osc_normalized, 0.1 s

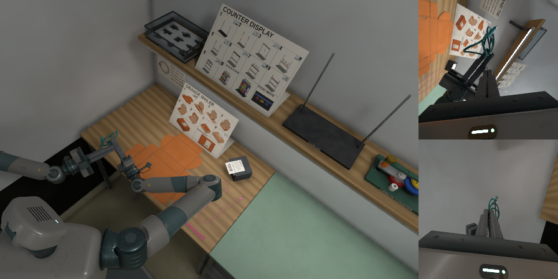R 611 -55 1142, 78 58 24, 19 14 -97, 5. L 556 -62 1165, 56 -83 3, 45 34 83, 1. Base. Camera -154 -392 2308, 57 -10 -82, -1 -99 11

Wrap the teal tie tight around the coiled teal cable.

[0.000, 0.000, 0.000, 0.000, 0.000, 0.000, 1.00, 0.009, 0.009, 0.012, -0.043, 0.077, 0.010, 0.95, 0.000, 0.000, 0.000]
